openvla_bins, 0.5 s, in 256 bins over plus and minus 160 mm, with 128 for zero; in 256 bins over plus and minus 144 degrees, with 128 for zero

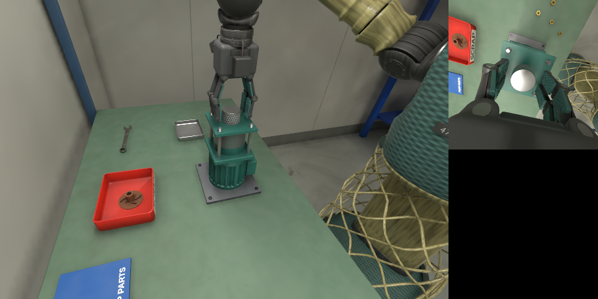R 17 -96 517, -5 79 62, 96 -14 25, 64. Camera 1234, 5 -79 -61

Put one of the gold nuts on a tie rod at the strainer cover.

126 78 146 129 115 118 146
